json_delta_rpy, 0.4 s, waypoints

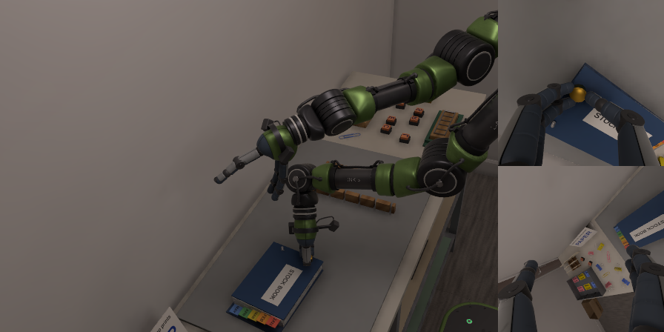R 610 485 429, 47 42 -78, -47 -62 -62, 126, tips 0 -75 145, 12 74 147, -12 74 146. L 557 331 62, 1 -3 -100, -42 91 -4, 13, tips 0 14 143, 12 -18 146, -12 -14 145. Base. Camera 97 1275 1243, 42 -65 -63, -88 -47 -10

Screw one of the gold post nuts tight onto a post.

{"right": {"position": {"x": -0.3, "y": -0.2, "z": 0.4}, "thumb": {"thumb_x": 0.0, "thumb_y": 0.2, "thumb_z": -0.1}, "index": {"index_x": 0.0, "index_y": 0.3, "index_z": -0.1}, "middle": {"middle_x": 0.0, "middle_y": -0.1, "middle_z": 0.1}}, "left": {"position": {"x": 4.1, "y": -0.4, "z": 0.8}, "rotation": {"roll": 0.0, "pitch": -0.4, "yaw": -17.4}, "grip": 0.00, "thumb": {"thumb_x": 0.0, "thumb_y": -14.4, "thumb_z": -6.4}, "index": {"index_x": 0.0, "index_y": 16.7, "index_z": -6.3}, "middle": {"middle_x": 0.0, "middle_y": 11.7, "middle_z": -4.3}}, "base": {"forward": 0.1, "left": 0.0, "turn_left": 0.0}}
